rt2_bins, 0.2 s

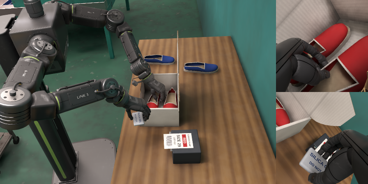R 395 -369 193, 0 0 -100, 100 3 0, 36, tips 12 12 105, 18 61 105, 4 61 105, -11 60 102, -23 59 92. L 518 -124 31, -2 -8 -100, -84 54 -3, 0, tips 12 -33 104, 19 -48 104, 1 -44 104, -10 -42 101, -24 -45 91. Base. Camera 365 -1069 895, 4 77 -64, 98 -14 -10

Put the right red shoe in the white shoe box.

0 128 128 128 128 128 128 187 128 128 128 128 128 128 128 128 128 128 128 128 128 128 128 128 128 128 128 128 128 255 127 148 141 129 123 130 126 121 132 128 125 130 128 128 128 128 128 128
